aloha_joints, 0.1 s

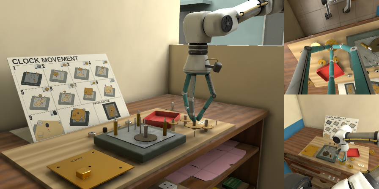R joints 130 49 -121 135 101 -72 34, 461 -164 77, 0 0 -100, 71 70 0, 7, tips 0 -9 199, 8 5 199, -10 5 199. Torso joints 256. Base. Camera 31 577 320, 65 -73 -20, -75 -67 0
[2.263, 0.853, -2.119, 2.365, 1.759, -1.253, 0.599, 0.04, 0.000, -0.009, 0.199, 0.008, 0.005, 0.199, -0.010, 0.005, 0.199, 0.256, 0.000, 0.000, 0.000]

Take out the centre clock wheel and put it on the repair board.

[2.263, 0.853, -2.118, 2.365, 1.760, -1.254, 0.599, 0.00, 0.000, -0.003, 0.197, 0.000, 0.001, 0.196, 0.000, 0.000, 0.195, 0.256, 0.000, 0.000, 0.000]
